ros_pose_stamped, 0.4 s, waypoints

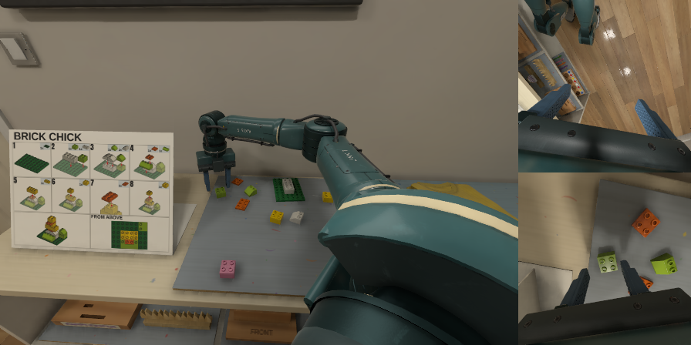R 548 -386 52, 2 4 -100, -47 -88 -4, 54. L 282 306 276, 0 0 -100, 0 100 0, 110. Base. Head -49 32. Camera 88 -67 444, 56 -64 -53, -75 -66 0
right_pose: {position: {x: 0.5481, y: -0.3864, z: 0.0525}, orientation: {x: -0.970, y: 0.243, z: -0.004, w: 0.021}}
right_gripper: {position: 0.0536}
left_pose: {position: {x: 0.2824, y: 0.3064, z: 0.2764}, orientation: {x: 0.000, y: -1.000, z: 0.000, w: 0.000}}
left_gripper: {position: 0.1100}
base: {forward: 0.0000, left: 0.0000, turn_left: 0.000}
head: {pan: -0.851, tilt: 0.562}

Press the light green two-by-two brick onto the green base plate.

right_pose: {position: {x: 0.5482, y: -0.3934, z: 0.0528}, orientation: {x: -0.970, y: 0.244, z: 0.002, w: 0.001}}
left_pose: {position: {x: 0.2823, y: 0.3063, z: 0.2765}, orientation: {x: 0.000, y: -1.000, z: 0.000, w: 0.000}}
base: {forward: 0.0001, left: 0.0000, turn_left: 0.000}
